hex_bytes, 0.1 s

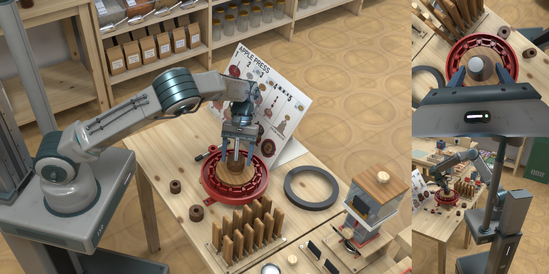R 94 1010 934, -11 87 -49, -98 0 22, 70. Base. Camera 1936, 0 70 72, 100 0 0

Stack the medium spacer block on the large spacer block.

7FC8027878008008005CD800800800
